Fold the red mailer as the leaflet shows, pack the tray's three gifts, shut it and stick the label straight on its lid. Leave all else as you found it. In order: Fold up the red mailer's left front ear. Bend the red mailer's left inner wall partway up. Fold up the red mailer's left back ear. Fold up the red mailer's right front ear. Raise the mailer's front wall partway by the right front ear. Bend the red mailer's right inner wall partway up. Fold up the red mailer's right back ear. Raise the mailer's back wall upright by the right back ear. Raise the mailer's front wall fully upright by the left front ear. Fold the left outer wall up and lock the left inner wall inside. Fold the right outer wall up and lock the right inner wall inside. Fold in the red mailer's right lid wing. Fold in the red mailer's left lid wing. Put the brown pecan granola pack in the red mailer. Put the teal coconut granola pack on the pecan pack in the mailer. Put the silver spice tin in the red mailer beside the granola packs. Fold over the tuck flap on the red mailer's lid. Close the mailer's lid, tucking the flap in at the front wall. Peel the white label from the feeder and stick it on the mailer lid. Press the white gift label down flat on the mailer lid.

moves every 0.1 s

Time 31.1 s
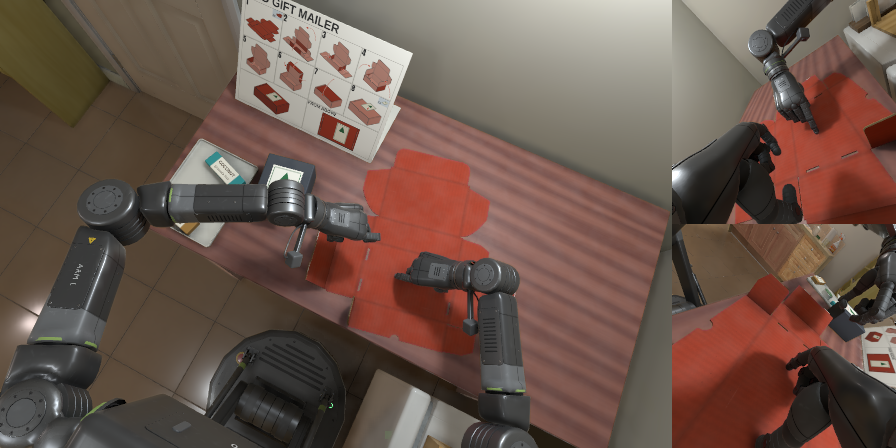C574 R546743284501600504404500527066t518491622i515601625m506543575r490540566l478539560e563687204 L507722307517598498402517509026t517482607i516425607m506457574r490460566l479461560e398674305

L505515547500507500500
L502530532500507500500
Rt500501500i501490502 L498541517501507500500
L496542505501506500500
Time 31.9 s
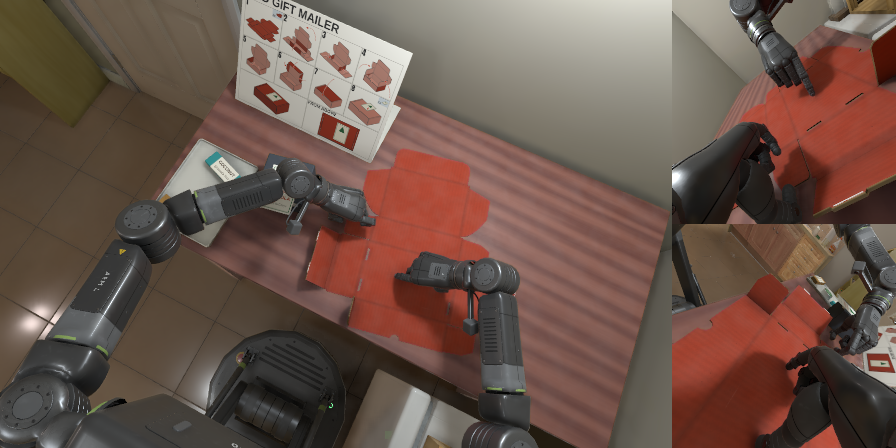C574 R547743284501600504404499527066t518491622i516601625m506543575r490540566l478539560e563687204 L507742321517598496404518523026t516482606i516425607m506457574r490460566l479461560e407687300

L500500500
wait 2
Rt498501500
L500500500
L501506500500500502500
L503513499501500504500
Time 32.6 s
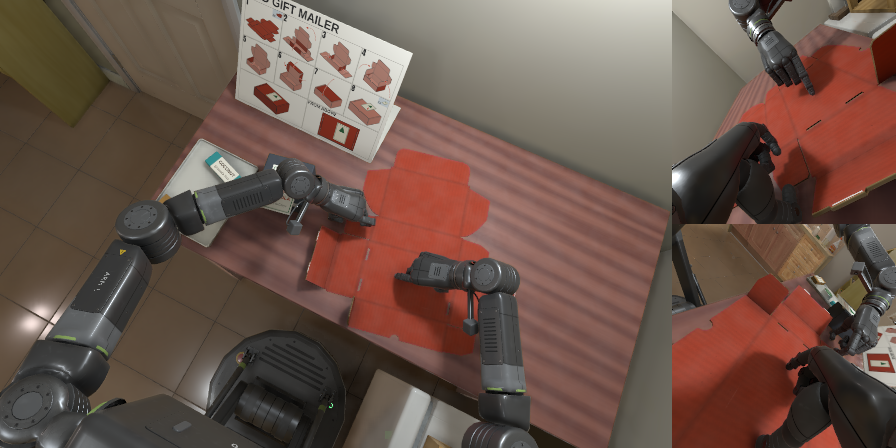C574 R547743284501600504404499527066t518491622i515601625m506543575r490540566l478539560e563687204 L507743321517599496404517523026t516482606i516425607m506457574r490460566l479461560e408687300

L504513499
L505507499
L506502499
L506501498
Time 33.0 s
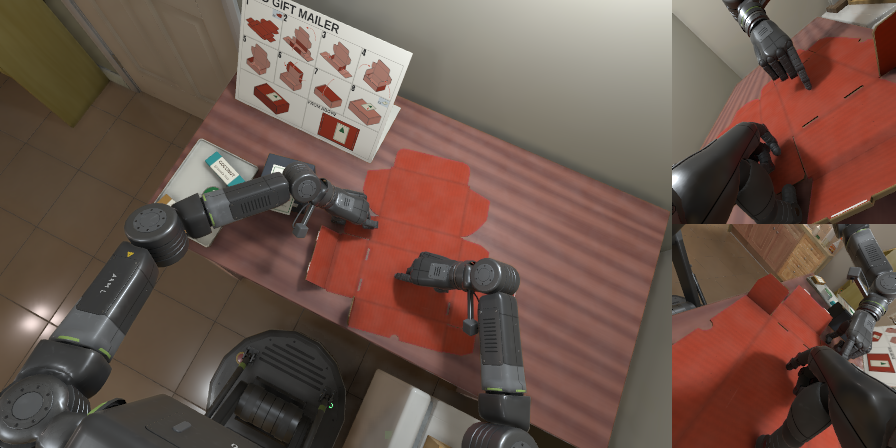C574 R547743284501600504404499527066t518491622i515601625m506543575r490540566l478539560e563687204 L508746321514599497404514523026t516482606i516425607m506457574r490460566l479461560e411688299

Rt498501500 L505500498499501495500
L504498499497501489500
L502496499496500485500
L502493499496500484500t499497499
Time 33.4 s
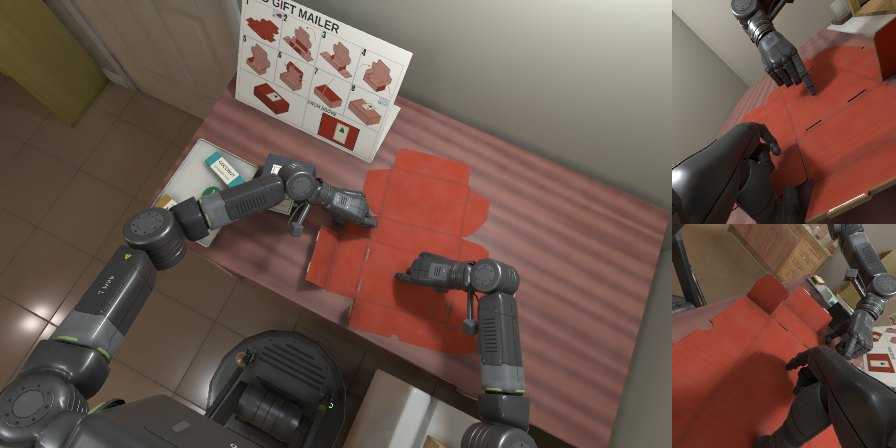C574 R546743284500600504404499527066t517491622i515601625m506543575r490540566l478539560e563688204 L509745321525597494406526523028t517484607i516425607m506457574r490460566l479461560e408692298

Rt497502501 L504487498497500488500
L507482498498500493500
L512477497500501498500t499496499
Ri501491502 L517476496501501502500t498495498e510483507
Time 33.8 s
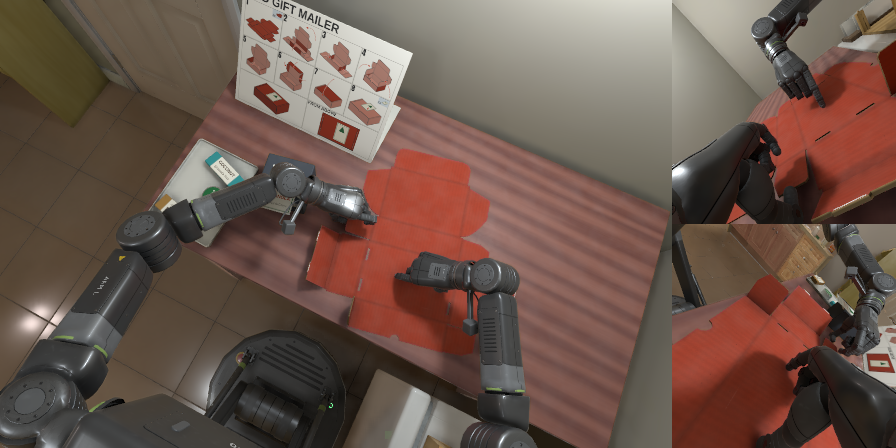C574 R546743284500600504404499528066t516491622i515600625m506543575r490540566l478539560e563688204 L510739321535593492409536522028t517484607i516425607m506457574r490460566l479461560e405693297

Re500499502 L523478494501501506500e519476507
L527483493502500509500
L532488492502500510500t497496499
Rt499501500 L534494492502500509500t497498500
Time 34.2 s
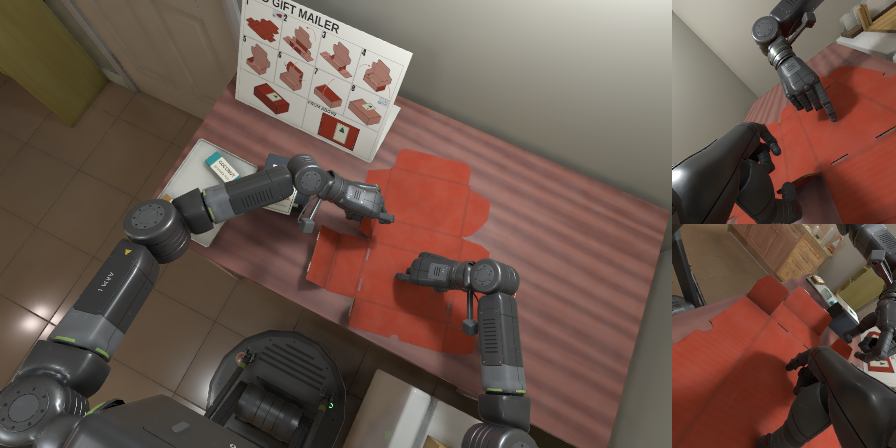C574 R546743284501600505404499528065t515491623i515600625m506543575r490540566l478539560e563687204 L519730319525597494406525523023t517479605i516425607m506457574r490460566l479461560e415683300

L534501492502500507500t497500501
Ri502491502 L533507493502500505500t498502501
L529514494503499503500
Rt499500500 L525519496506497502500t500505502
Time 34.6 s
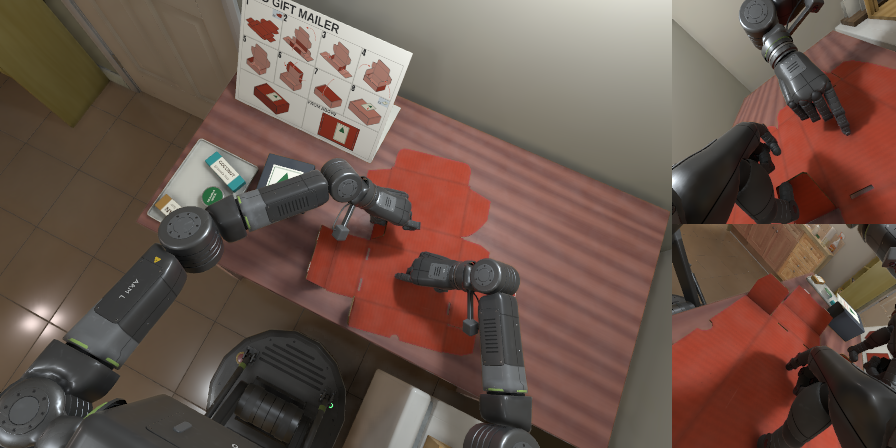C574 R547743284501600504404500528065t516492623i515601625m506543575r490540566l478539560e564687204 L531731316517599497404517523022t514478605i516425607m506457574r490460566l479461560e432680293

Rt499500500 L520521497509495501500
L515522498510494500500t501502501
L509522499509495500500t501502501
L506519500508496500500
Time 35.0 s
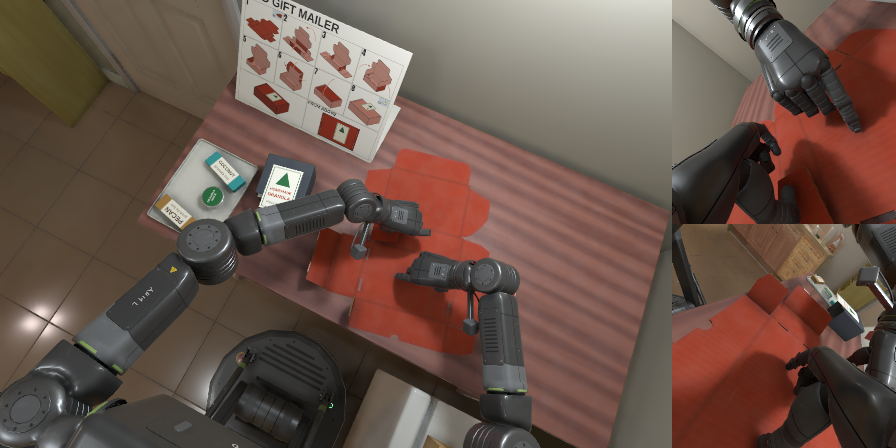C574 R547743284501600504404500528065t516492623i516601625m506543575r490540566l478539560e564687204 L539741315515598511402513518026t515482607i516425607m506457574r490460566l479461560e438682289

L503511501505498500500t501501500
L501502500t501503500i500498500
L499489500t499509508i499492508e496490507
L499474500t498516515i498487516
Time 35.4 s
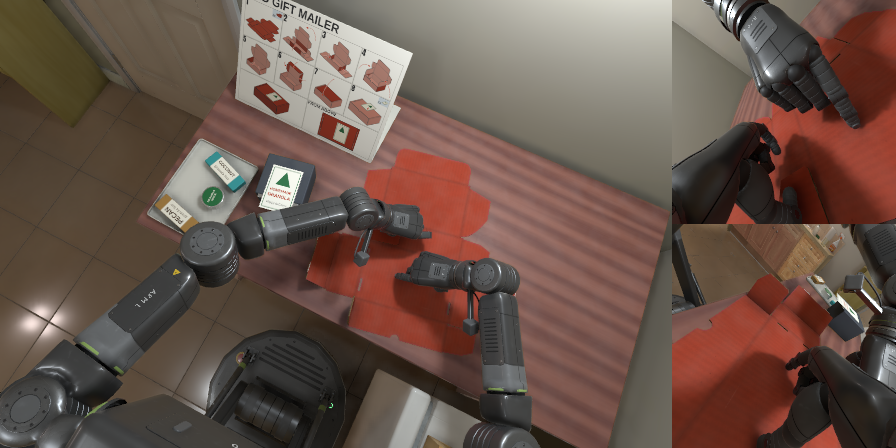C574 R547743284501600504404500528065t516492623i516601625m506543575r490540566l478539560e564687204 L539743315515598516402512517032t516486609i516421610m506457574r490460566l479461560e438682289

R494510496498502498500 L497459501t498517515i499487515
R485510494498504498500 L494453500t494517507i500485508
R475510492499506498500t500499501i501492502 L480459497499503501500t503512502i501485501
R469511491498507497500t500497501 L464470494498508502500t503507500i501489499
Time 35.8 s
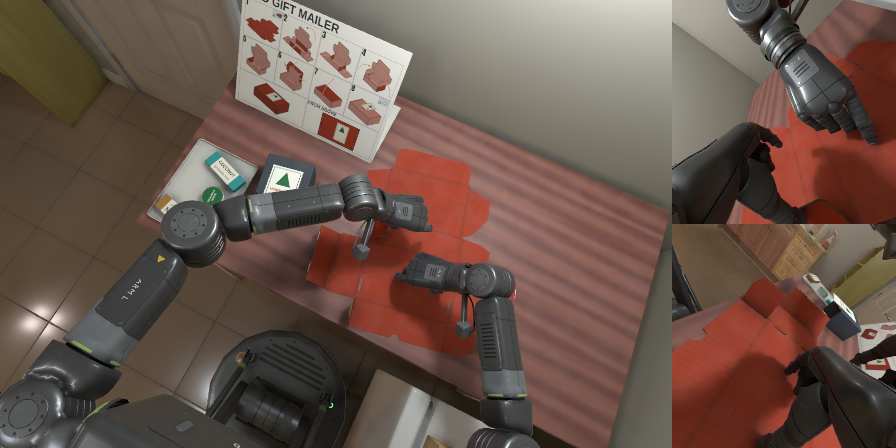C574 R543742284500600505406498533059t515491623i513589627m506543575r490540566l478539560e565688200 L537726315514598515402511518065t512508624i515399625m506457574r490460566l479461560e431672296

R465512490497507497500t500497500i504503500 L451481493498511502500t503504500i500495499e454492521
R465513490497506497500t500498500i504508500 L447488493497511502500e454493518
R468513490497505497500i505512499 L446492493497511503500e454498513
R472513490497505497500i505514499 L447493492497511503500e457499510
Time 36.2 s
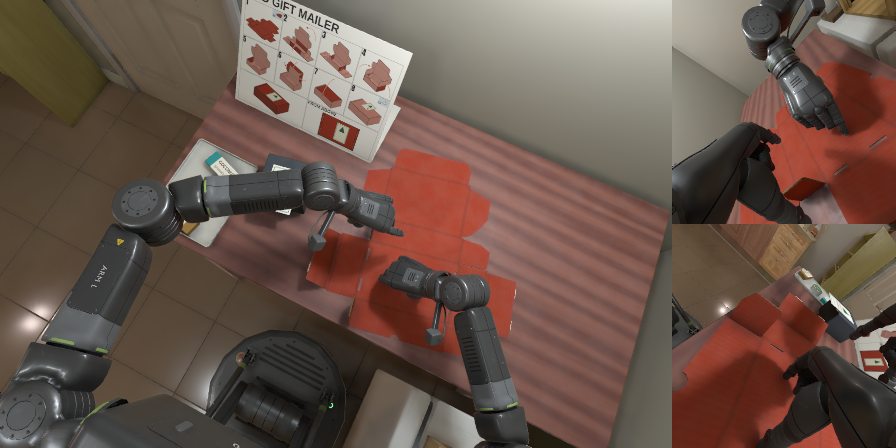C574 R531742282501600505410498543061t515488623i514585628m506543575r490540566l478539560e565689196 L516720312513599511406509532071t515512623i515394624m506457574r490460566l479461560e412669304

R481513492i506515498 L454494492497510503500
Ri506514497 L462495494498509502500
Ri506513497 L478497496
L490499499499502501500
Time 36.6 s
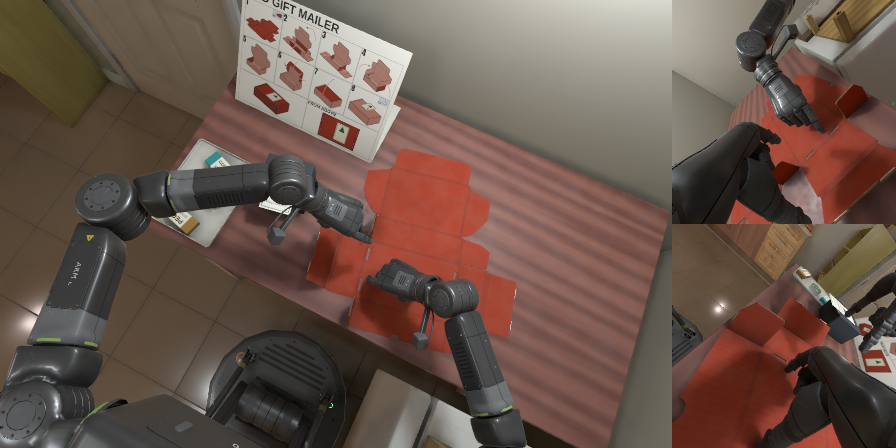C574 R527743281501600505411498546067t515488623i516598625m506543575r490540566l478539560e565689195 L501718309512599507410508543071t515512623i515394624m506457574r490460566l479461560e398669306

hold
Ri504503499
Ri503501500
Ri503499501 L499499500
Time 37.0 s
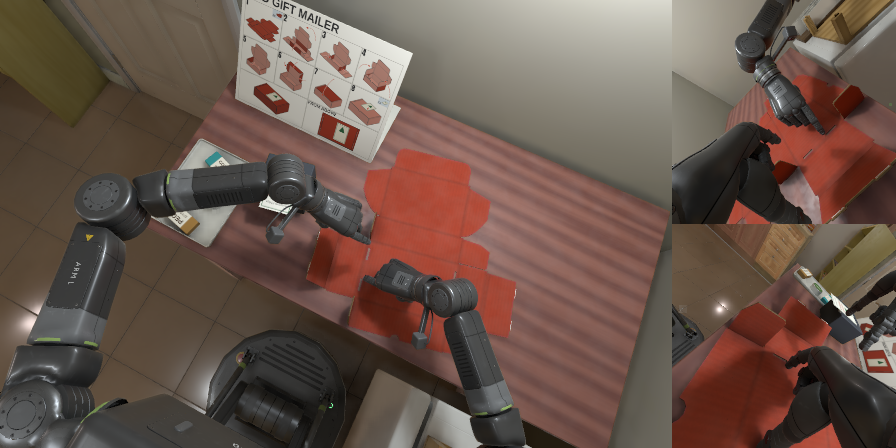C574 R527743281501600505411499546070t515487623i518602624m506543575r490540566l478539560e565689195 L500718309511599507410507543071t515512623i515394624m506457574r490460566l479461560e398669306

R496509497i502497501
Ri501495502 L498499500
Ri501494502
Rt501502501i500493502
Ri500493502 L498499501
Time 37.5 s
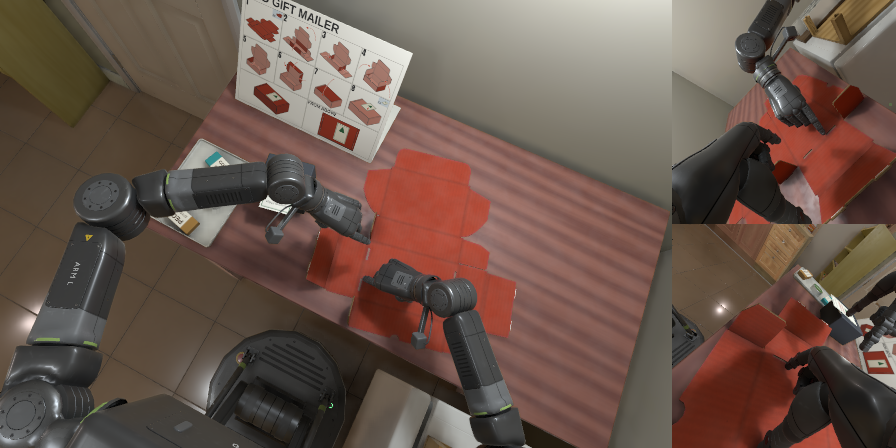C574 R526743281501600505411498546071t514486622i517601625m506543575r490540566l478539560e565689195 L500718309511599507410507543071t515512623i515394624m506457574r490460566l479461560e398669306

Rt502503501i500493502
Ri500493501
Rt502504501i500493501
hold
